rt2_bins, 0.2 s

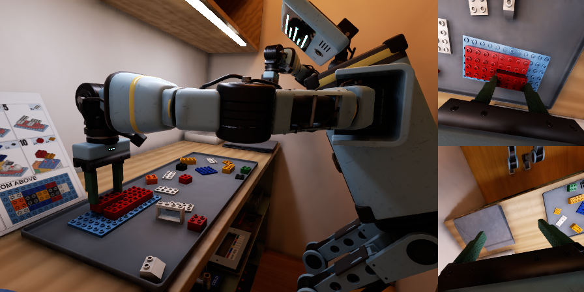R 401 -201 1126, -1 0 -100, 0 100 0, 110. L 552 577 893, -1 1 -100, -9 100 1, 57. Camera 115 890 1125, 43 -87 -22, -89 -46 6

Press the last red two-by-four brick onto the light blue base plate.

0 128 128 128 128 128 128 0 126 126 127 128 128 128 147
